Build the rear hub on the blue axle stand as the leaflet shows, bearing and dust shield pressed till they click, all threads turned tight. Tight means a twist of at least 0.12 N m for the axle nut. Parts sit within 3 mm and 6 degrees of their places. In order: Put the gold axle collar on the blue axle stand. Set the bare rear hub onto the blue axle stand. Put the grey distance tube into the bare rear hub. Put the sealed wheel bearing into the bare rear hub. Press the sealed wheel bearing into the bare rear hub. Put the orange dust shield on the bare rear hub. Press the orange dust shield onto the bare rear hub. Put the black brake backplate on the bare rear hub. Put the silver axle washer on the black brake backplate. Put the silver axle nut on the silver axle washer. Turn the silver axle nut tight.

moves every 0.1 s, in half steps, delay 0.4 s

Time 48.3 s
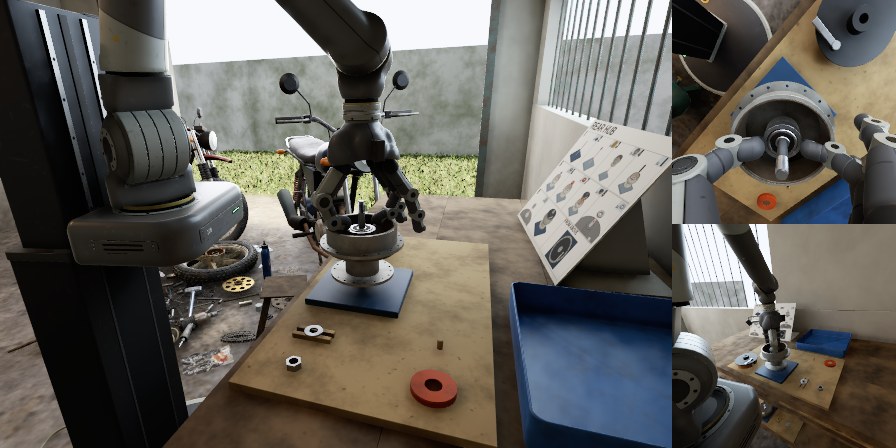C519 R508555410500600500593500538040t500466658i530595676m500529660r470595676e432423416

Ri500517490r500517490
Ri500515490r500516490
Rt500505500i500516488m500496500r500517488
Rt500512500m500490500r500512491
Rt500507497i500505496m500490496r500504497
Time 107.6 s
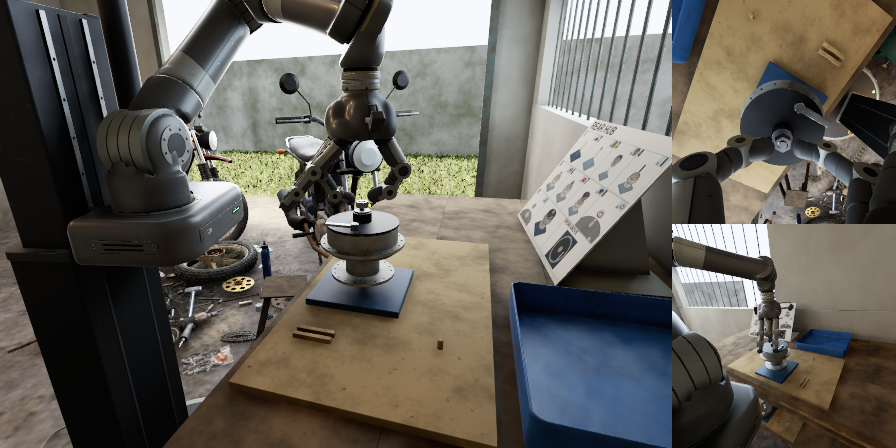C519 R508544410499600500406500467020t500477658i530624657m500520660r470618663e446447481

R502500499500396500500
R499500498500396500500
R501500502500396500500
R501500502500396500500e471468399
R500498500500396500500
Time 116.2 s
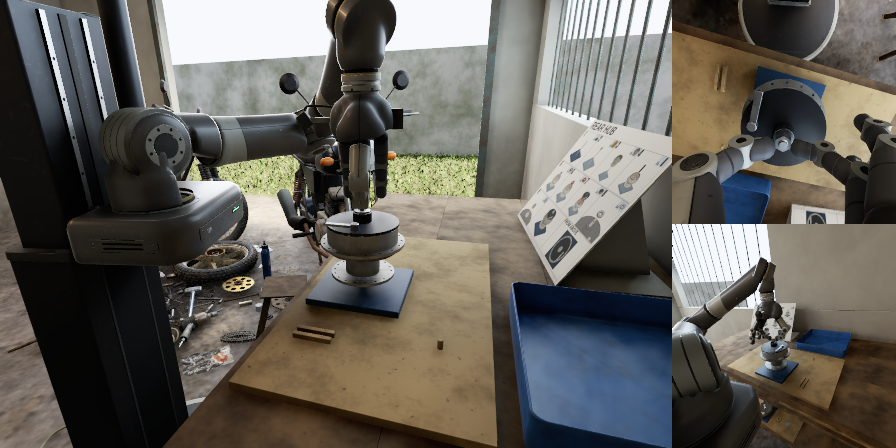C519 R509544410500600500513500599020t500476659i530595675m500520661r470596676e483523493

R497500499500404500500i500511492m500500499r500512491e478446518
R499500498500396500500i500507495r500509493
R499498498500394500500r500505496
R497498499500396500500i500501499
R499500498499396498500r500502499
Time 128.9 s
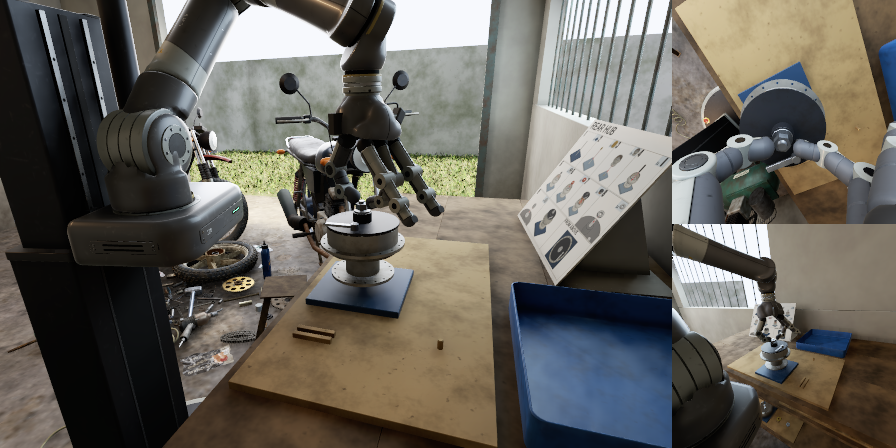C519 R509545410500600500579500439021t500477658i530624658m500521661r470622659e442440473

R498500501499396498500
R500500500500400500500e473472414
R500500500500406500500e483482431
R501500502500412500500
R497500502500408500500
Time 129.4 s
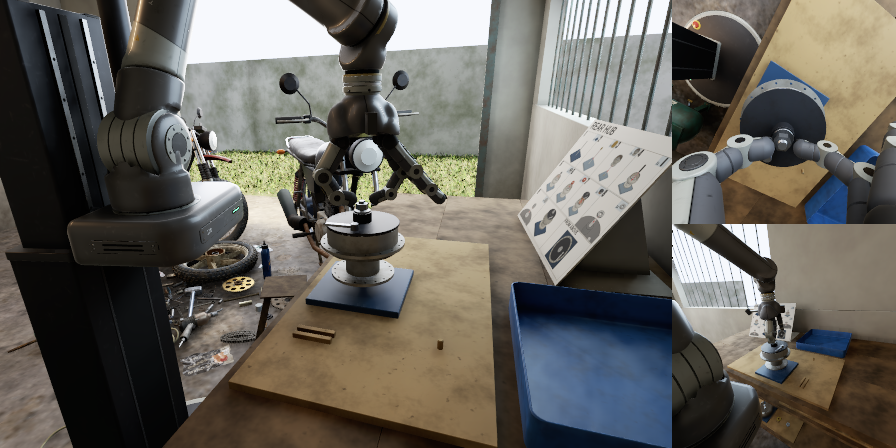C519 R509545410500600500593500536021t500477658i530623658m500521661r470622659e432426448

R497498499500400500500
R499500498500400500500
R500500500500404500500e496500489
R498500501500406500500e498500504
R498498501500406500500e498498504
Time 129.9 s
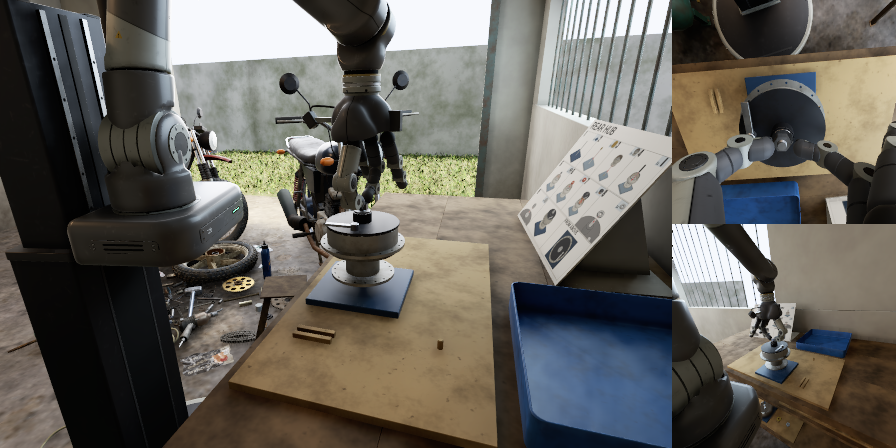C519 R508545410500600500527500596021t500477658i530623658m500521661r470622659e427422426

R499500498500426500500
R499500498500460500500
R500500500500484500500
R499500503499490498500
R500500500500490500500
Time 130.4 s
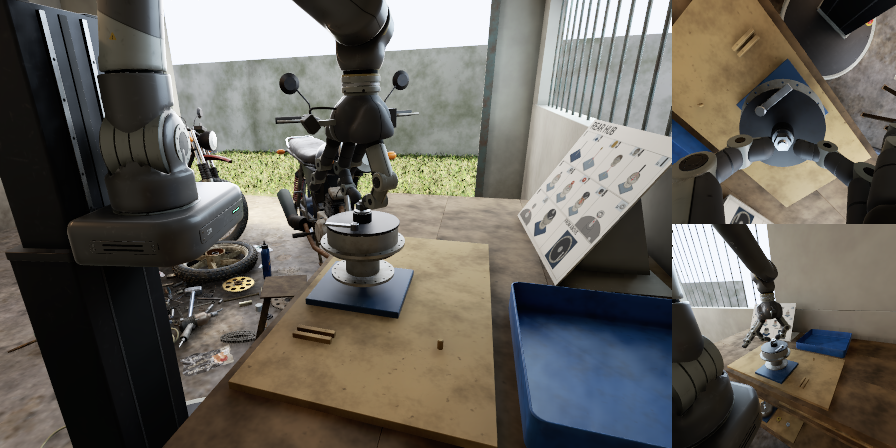C519 R508544410500600500440500580021t500477658i530623658m500521661r470622659e426422423

R500498500500492500500e499500491
R501500497500492500500e499500498
R498500501500490500500
R500500500500490500500
R500500500500490500500
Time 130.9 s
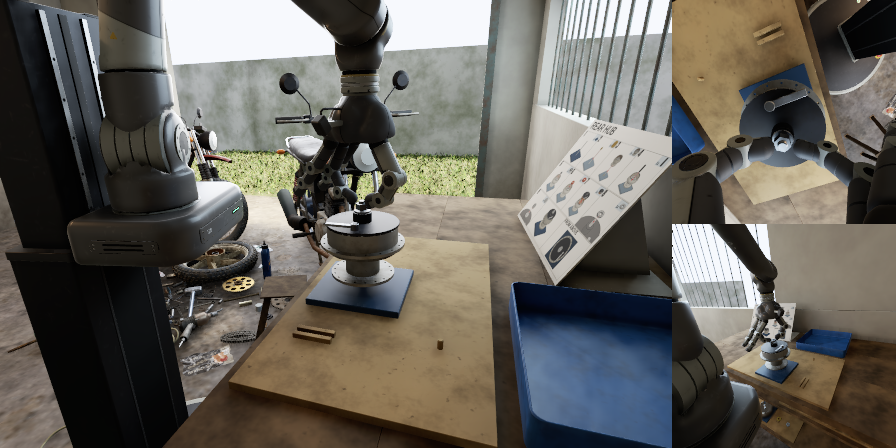C519 R508545410500600500427500568021t500477658i530623658m500521661r470622659e426422424

R499500498500490500500
R500500500500490500500
R500500500500490500500
R500500500500490500500
R498504501499490503500
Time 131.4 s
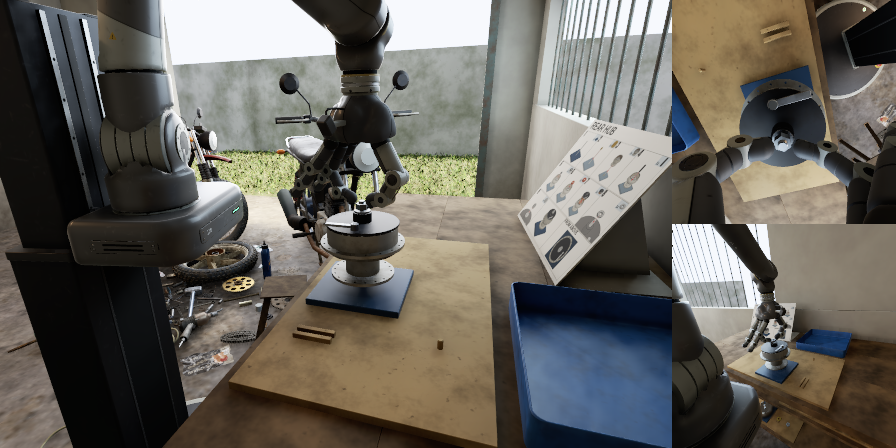C519 R508545410500600500421500561021t500477658i530623658m500521661r470622659e426422425

R497506499499490503500e501500453
R500502496500490500500e494500455
R500494500501490497500e488502459
R501492502501490497500
R502498499500492500500
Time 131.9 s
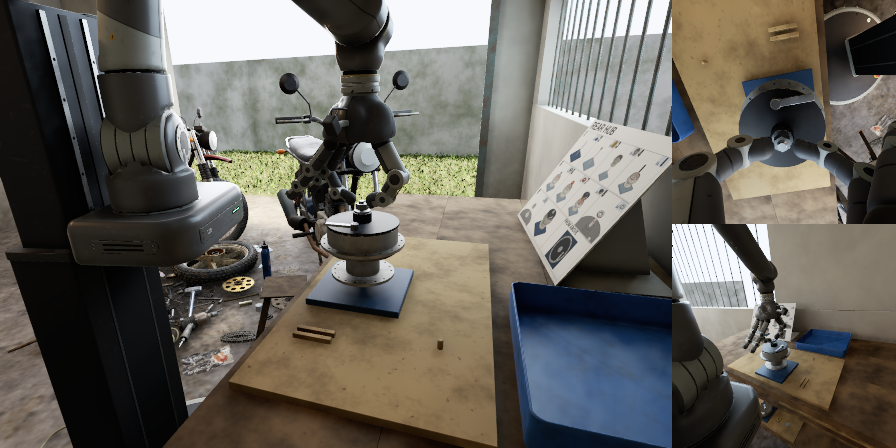C519 R508545411499600500415499552021t500477658i530623658m500521661r470622659e426422419

R501500502500492500500
R501500502500494500500
R498500497
R500500500500498500500
hold
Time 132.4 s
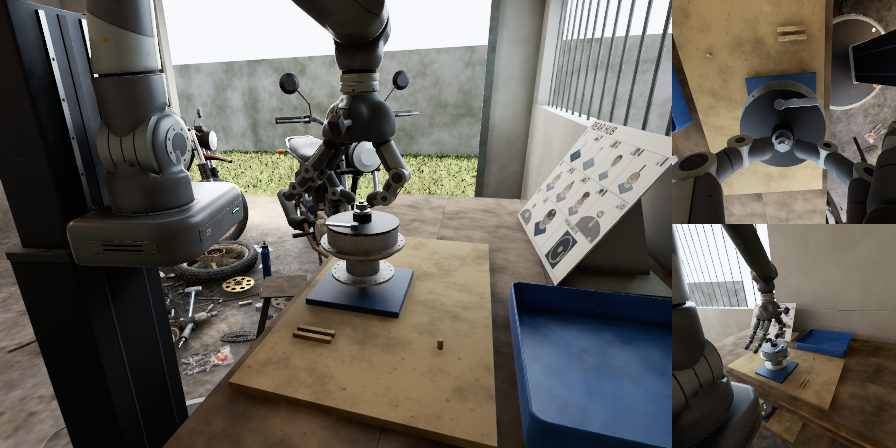C519 R508545410500600500410500544021t500477658i530623658m500521661r470622659e425422413

Rt500503500m500497500r500502498
Rt500505500m500494500e499500487
hold
Rt500504499m500494499r500503497e499502487
Rt500499499m500494499
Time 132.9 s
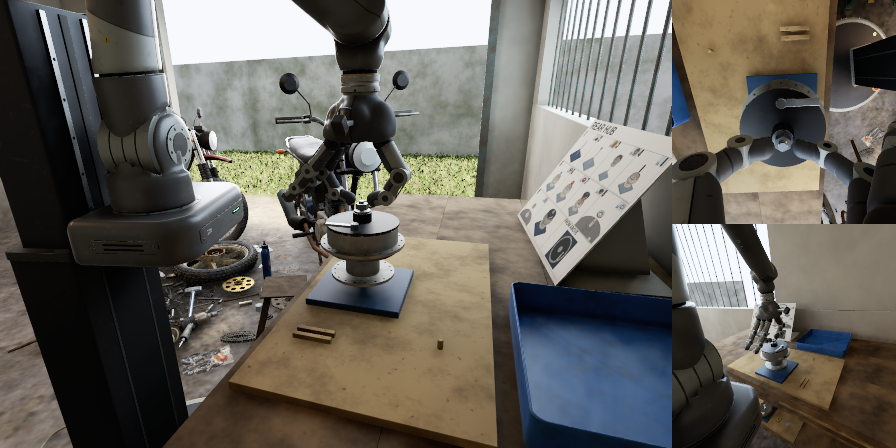C519 R508544410500600500409500542021t500477658i530623658m500521661r470622659e425422413

Rt500503497i500500499m500493496r500503498
Rt500507495i500497502m500488493r500499500
Rt500507496i500496504m500490494r500497502
R500500500500504500500t500508496i500497502m500488493r500493506
R500500500500538500500t500509496i500499501m500487493r500492506
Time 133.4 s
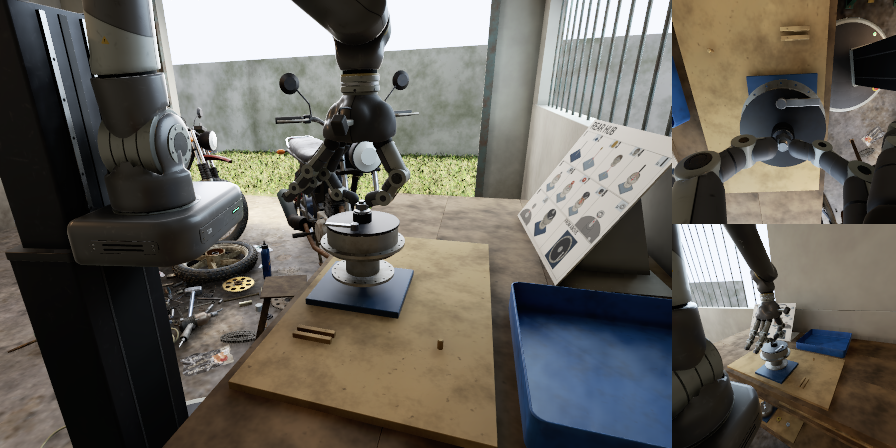C519 R508544410500600500409500542012t500480658i530623658m500515661r470621660e424423410

R501500502500580500500i500497502m500486492r500492506
R501500502500600500500t500509495i500495504m500485492r500496503
R503500501500602500500t500510494i500496503m500485491r500495503
R502500499500598500500i500496502m500484491
R502500499500598500500t500511494i500499501m500483490
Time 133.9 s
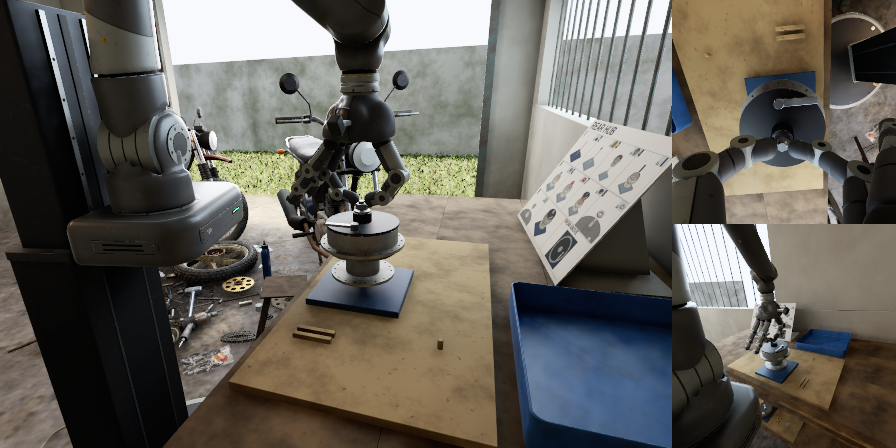C519 R508544410500600500420500560011t500480658i530617664m500515660r470614666e425422415

R502500499500598500500i500497502m500482490r500496502
R502500499500598500500i500495503m500482489r500495503
R502500499500598500500t500512493i500499501m500481488r500495503
R502500499500598500500
R502500499500596500500t500513493i500506496m500480488r500496502
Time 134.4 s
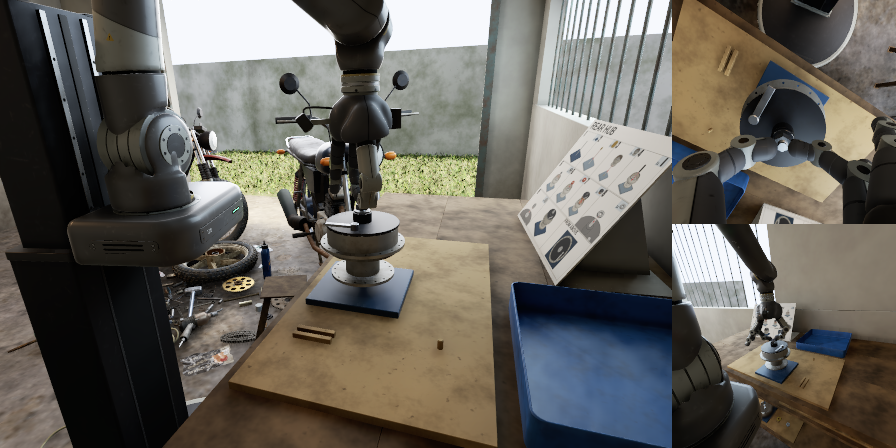C519 R508545410500600500505500600011t500481658i530612667m500515660r470607670e426422420

R501500497502596499500t500513492i500503498m500479487
R501500497502594499500t500514492i500501499m500478486r500496502
R501500497500594500500
R499500498500594500500t500515491m500477485r500497501
R499500498500594500500i500501499r500497501
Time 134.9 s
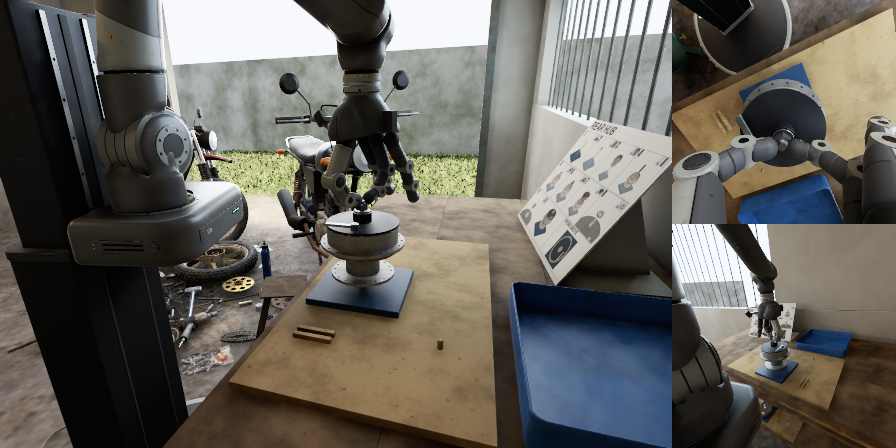C519 R509545410500600500584500555011t500480658i530609670m500515661r470601673e426422421

R499500498500594500500
R499500498500592500500
R499500498500592500500m500476485r500499501
R499500498500594500500
R499500498500594500500
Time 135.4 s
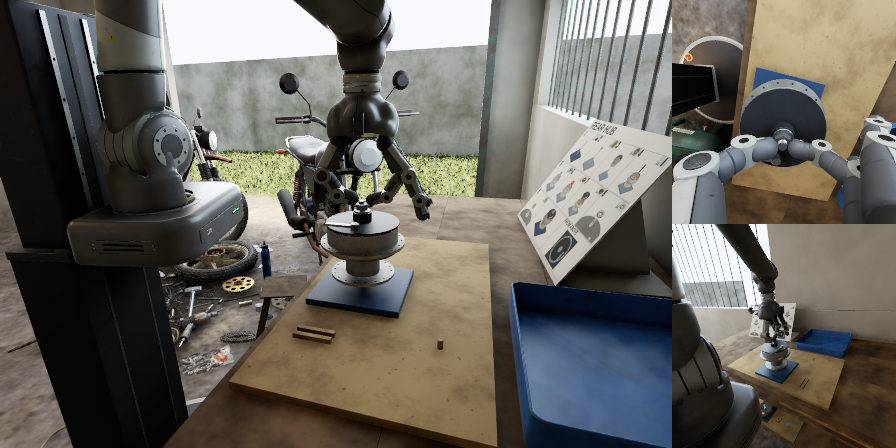C519 R509545410500600500594500467011t500481658i530604673m500515661r470596675e427422421

R499502498500594500500
R497502499500594500500
R498500501500594500500
R498502501500594500500
R498502501500592500500
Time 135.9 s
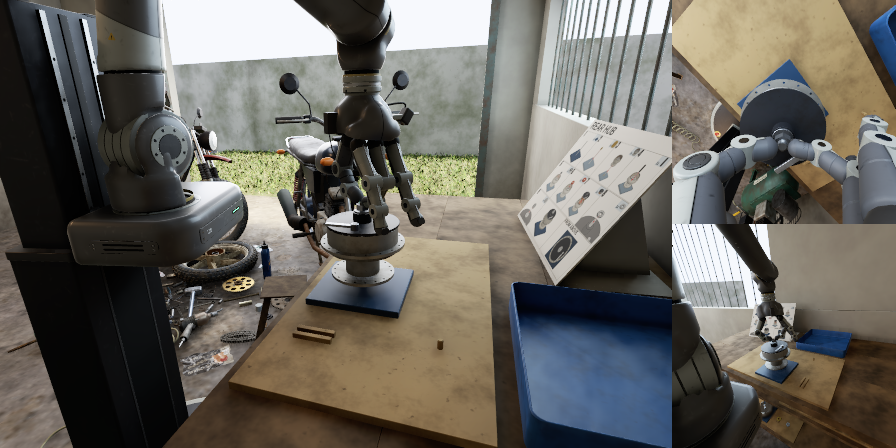C519 R509545410500600500532500405011t500481658i530603673m500515661r470595676e427422421

R498500501500592500500
R498500501498594501500
R498502501498594501500
R500502500500594500500
R500502500500594500500
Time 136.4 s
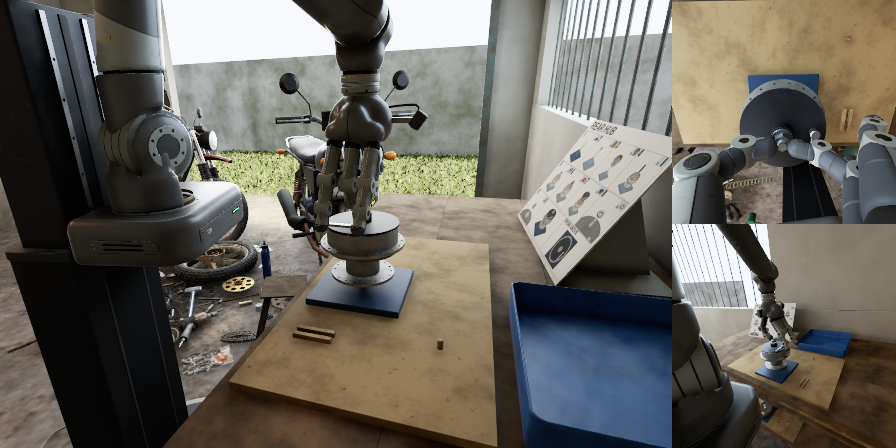C519 R508545410500600501445501416011t500481658i530603673m500515661r470595676e426422420

R501502502500580500500
R500500500500546500500
R500500500500520500500
R500502500500512500500
R500502500500510500500
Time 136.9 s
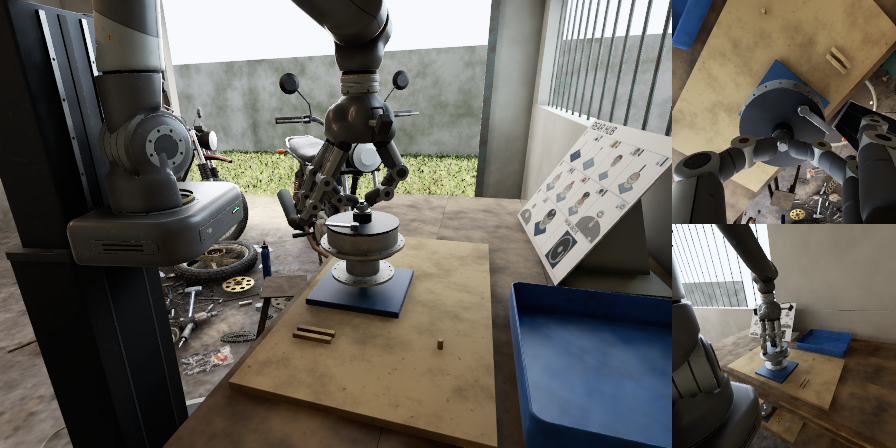C519 R508545410500600500400500491011t500481658i530603674m500515661r470595676e426422420

R500502500500510500500
R500500500500510500500
R500500500500510500500
R500500500500510500500
R500500500500510500500
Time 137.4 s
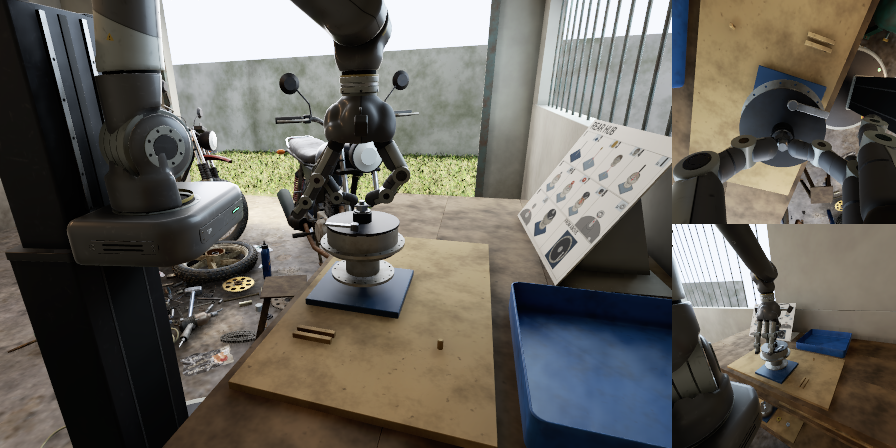C519 R508545410500600500401500511011t500481658i530603674m500515661r470595676e425422420

R500502500501510502500
R498506501499510503500
R498508501499510503500e512502537
R500504500500510500500e510502557
R500500500501512497500e505502564
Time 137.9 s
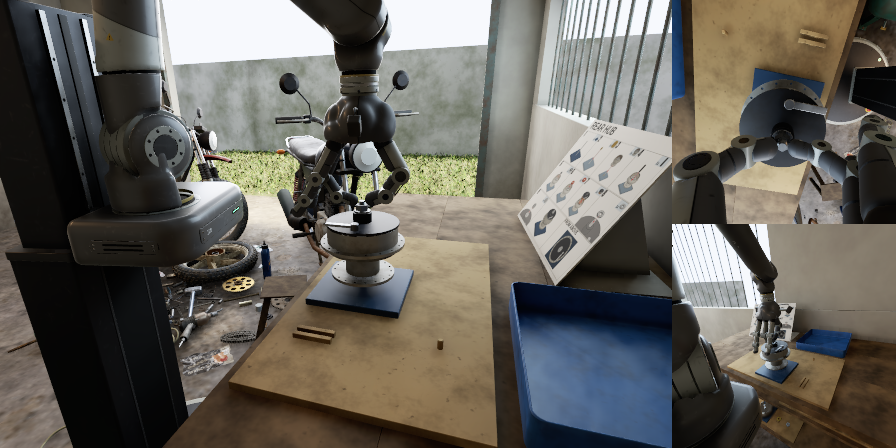C519 R508545410500600500402500521011t500481658i530603674m500515661r470595676e426422420

R500500500501516497500
R500500500499518498500
R500500500499516498500
R500500500499512498500
R500500500500510500500
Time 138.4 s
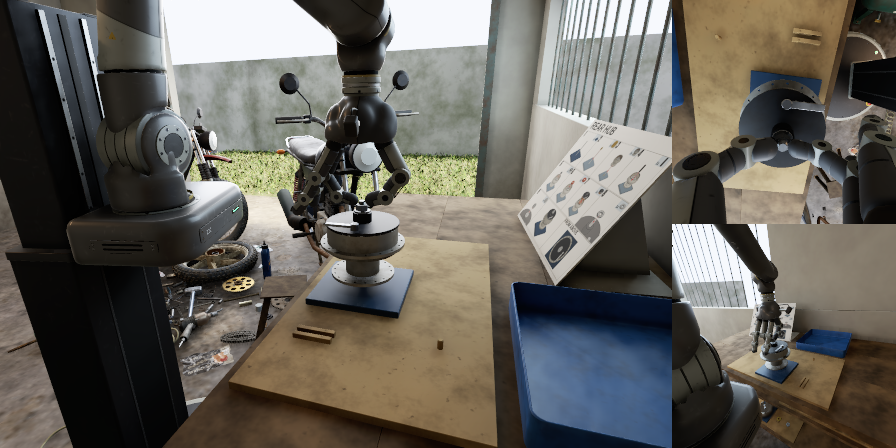C519 R508545410499600500404499528011t500481658i530603674m500515660r470595676e427422425

R500500500500512500500
R500500500500526500500e511508551
R500500500500542500500e523520600
R500500500500550500500e531532621
R500500500500552500500e537544624
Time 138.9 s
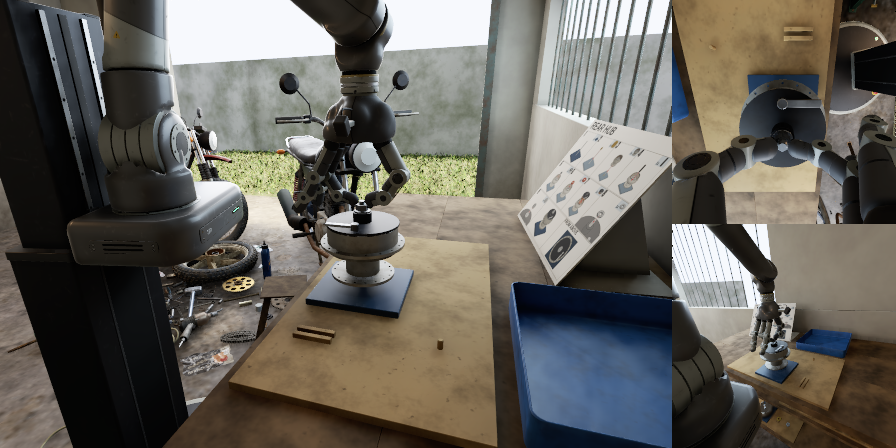C519 R508545410500600500408500540011t500481658i530603674m500515661r470595676e428423432

R500500500500552500500e542554619
R500500500498550501500e546562610
R500502500500548500500e549572604
R500502500500548500500e553584599
R502502499500544500500e552584585
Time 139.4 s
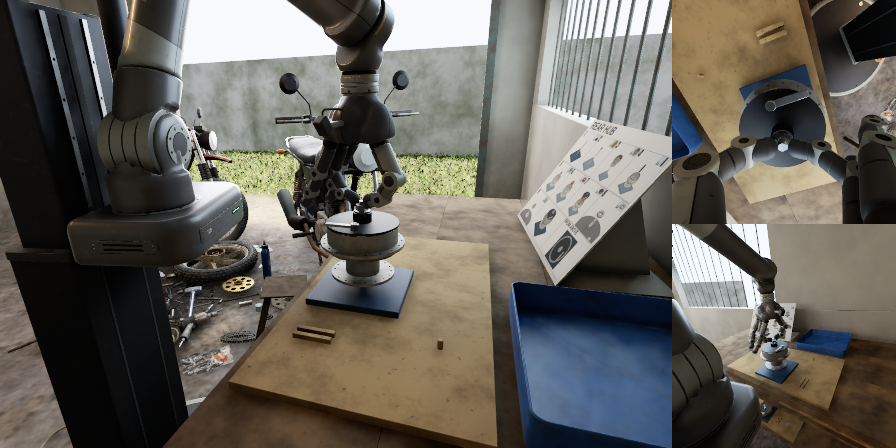C519 R508545410500600500433500574011t500481658i530603674m500515661r470595676e436432462

R502502499500526500500
R500502500500510500500
hold
hold
Rt500512493i500504498m500482489e508512507
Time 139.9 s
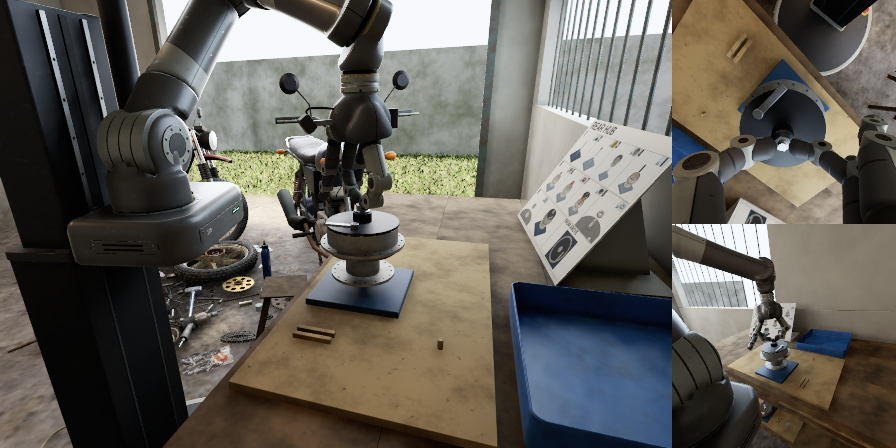C519 R508545410500600500468500595013t500480659i530603674m500516662r470595676e448450484

R500500500t500504498i500501499m500494497e513518514
Rt500499500i500499500m500501500e512518512
R499494498t500498500i500499501m500502500e510516510
R499476498t500496500i500496502m500504500e507516512
R497452499t500495500i500498501m500506500r500502499e503516512
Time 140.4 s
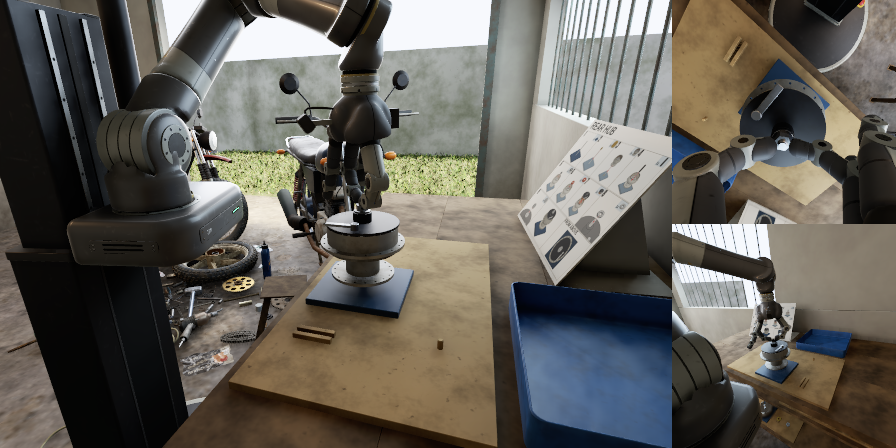C519 R508545410500600500470500595013t500480659i530604673m500516662r470595676e449453486

R491428501t500488499i500512492m500512499r500515492e498520517
R480412502t500484502i500516489m500519503r500522487e499524522
R457418506501500502500t500485505i500515490m500517505r500522486e492526526
R438432508i500512490e484524528
R440454507i500509492m500504502r500508493e476510519
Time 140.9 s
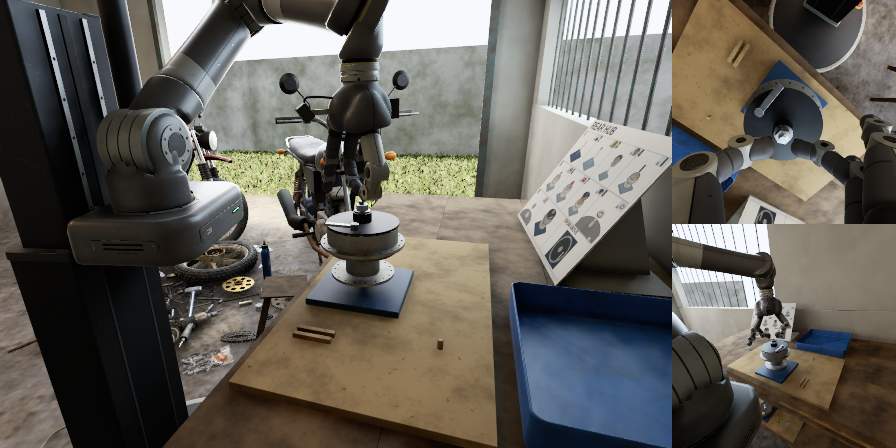C519 R508537410500600500470500596022t500475659i530601674m500520662r470596676e450458490

R455472506r500505495
R476488502i500505496
R493496500i500508493
Ri500505496
Ri500503497
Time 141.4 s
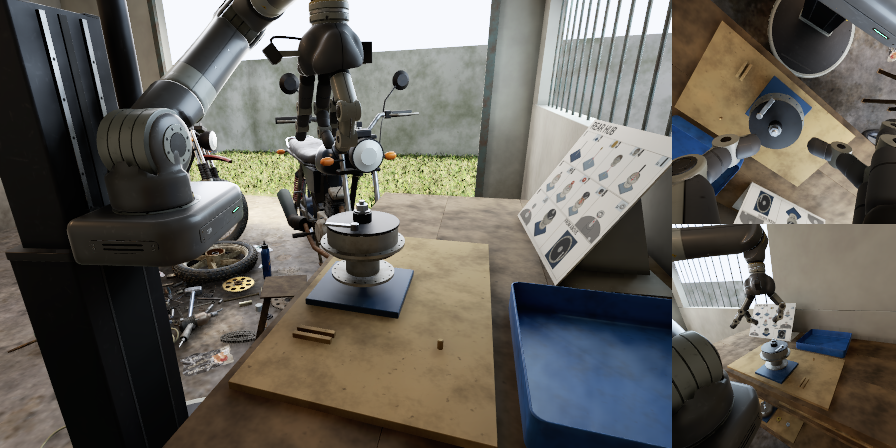C519 R495518412501600500470501596056t500459664i530619662m500539666r470621660e444462497

Rr500501500
hold
hold
hold
hold
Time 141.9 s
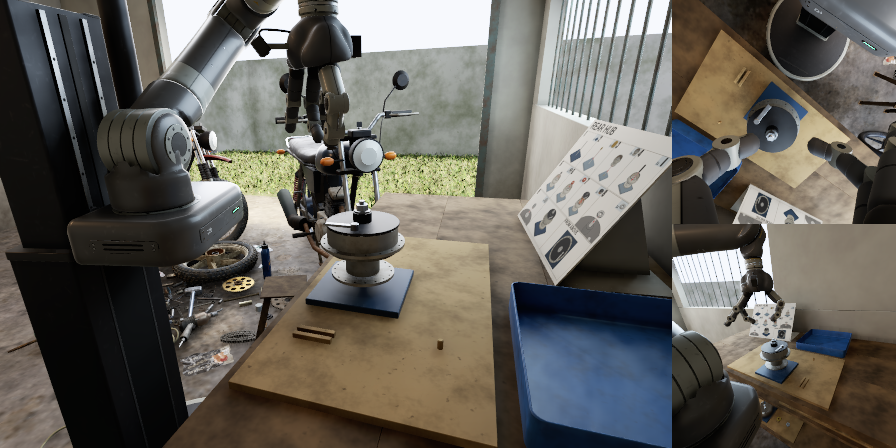C519 R493517412500600500470500596056t500459664i530624658m500539666r470624657e443461496

hold
hold
hold
hold
hold
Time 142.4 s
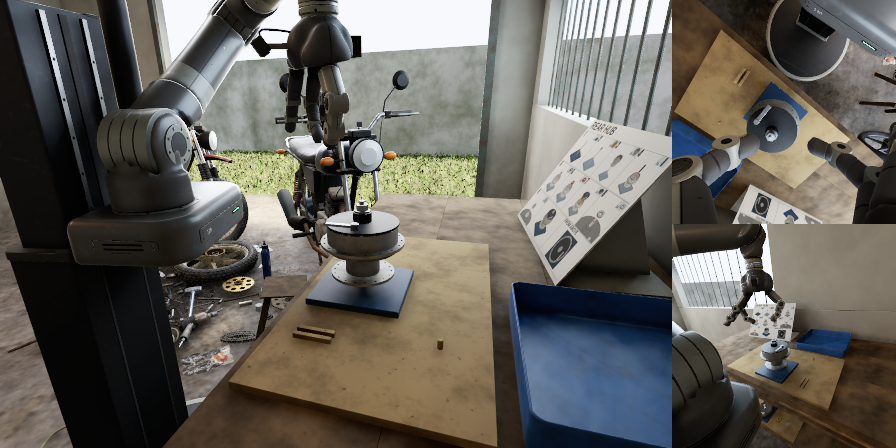C519 R493517412500600500470500596056t500459664i530624657m500539666r470625657e443461496

hold
hold
hold
hold
hold
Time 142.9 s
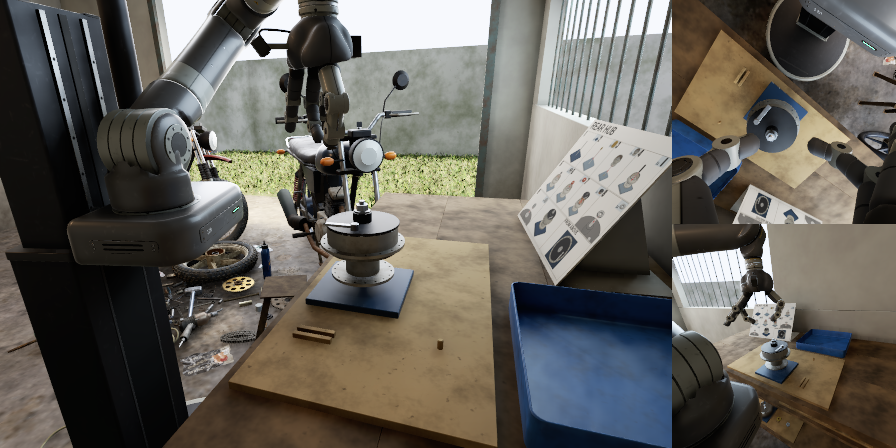C519 R493517412500600500470500596056t500459664i530624657m500539666r470625657e443461496

done
